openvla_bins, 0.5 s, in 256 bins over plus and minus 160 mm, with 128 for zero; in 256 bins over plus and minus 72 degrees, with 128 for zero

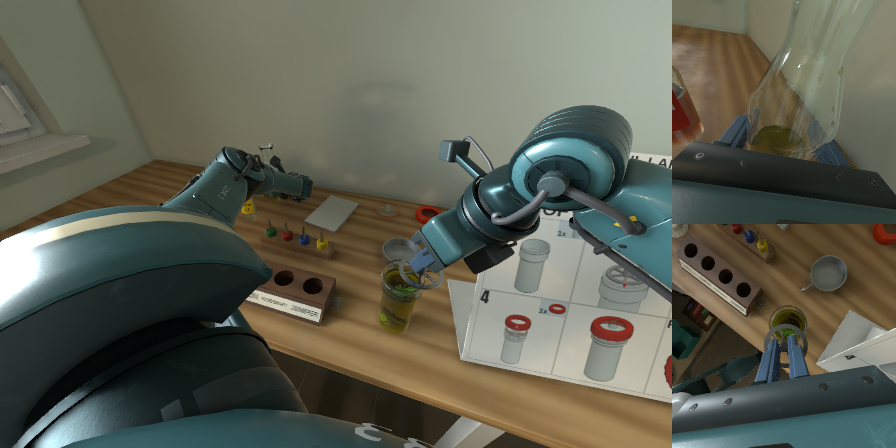R 127 53 366, -21 49 85, 86 -32 40, 13. L -233 -146 891, -64 -20 74, 74 -41 53, 73. Base. Head 48 38. Camera 483, 0 -79 -62

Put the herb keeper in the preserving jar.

130 130 94 128 128 128 20 128 128 128 128 128 128 246 128 128 128 128 128
